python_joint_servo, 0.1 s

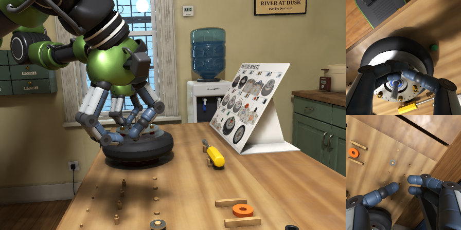R joints 33 -3 107 36 -86 119, 444 -382 169, 0 0 -100, -85 -52 0, 16, tips 0 -17 130, 12 16 131, -12 16 131. L joints -41 0 94 -40 -96 -89, 416 26 108, 0 -1 -100, 59 80 0, 0, tips 0 8 127, 12 0 126, -12 -11 131. Torso joints 838. Base. Camera 486 -800 284, 7 98 -18, 100 -8 -4
right.servo_j([0.577, -0.045, 1.872, 0.620, -1.498, 2.074])
right.gripper.move(0.016)
right.move_thumb(0.000, -0.017, 0.130)
right.move_index(0.012, 0.016, 0.131)
right.move_middle(-0.012, 0.016, 0.131)
left.servo_j([-0.708, 0.006, 1.637, -0.698, -1.667, -1.559])
left.gripper.move(0.000)
left.move_thumb(0.000, 0.008, 0.127)
left.move_index(0.012, 0.000, 0.126)
left.move_middle(-0.012, -0.011, 0.131)
torso.move(0.838)
base.move(0.000, 0.000, 0.000)

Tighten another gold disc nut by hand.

right.servo_j([0.576, -0.043, 1.869, 0.620, -1.498, 2.075])
right.move_index(0.012, 0.015, 0.131)
left.servo_j([-0.709, -0.013, 1.637, -0.695, -1.587, -1.627])
left.move_thumb(0.000, -0.005, 0.117)
left.move_index(0.012, 0.004, 0.123)
left.move_middle(-0.012, 0.006, 0.121)
